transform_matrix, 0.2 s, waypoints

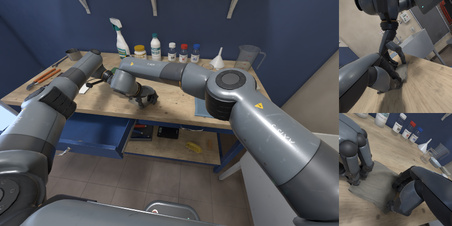R 571 196 171, 3 4 -100, 87 -49 1, 34, tips 18 22 123, 26 73 125, 6 72 124, -15 70 121. L 604 296 172, -8 -46 -88, 16 87 -47, 0, tips 15 -44 123, 24 -51 125, 6 -52 124, -13 -47 121. Camera 126 10 627, 65 9 -76, 14 -99 0
right matrix: 0.493 0.869 0.031 0.571 0.868 -0.494 0.044 0.196 0.054 0.005 -0.999 0.171; gripper: 0.034; thumb: 0.018 0.022 0.123; index: 0.026 0.073 0.125; middle: 0.006 0.072 0.124; ring: -0.015 0.070 0.121
left matrix: -0.983 0.160 -0.084 0.604 0.181 0.870 -0.458 0.296 0.000 -0.466 -0.885 0.172; gripper: 0.000; thumb: 0.015 -0.044 0.123; index: 0.024 -0.051 0.125; middle: 0.006 -0.052 0.124; ring: -0.013 -0.047 0.121

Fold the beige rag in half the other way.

right matrix: 0.491 0.871 0.026 0.570 0.870 -0.492 0.040 0.197 0.048 0.003 -0.999 0.166; thumb: 0.017 0.027 0.123; index: 0.026 0.071 0.125; middle: 0.006 0.070 0.124; ring: -0.015 0.066 0.121
left matrix: -0.984 0.159 -0.085 0.605 0.180 0.871 -0.458 0.296 0.002 -0.466 -0.885 0.169; thumb: 0.018 -0.054 0.119; index: 0.023 -0.041 0.122; middle: 0.006 -0.048 0.123
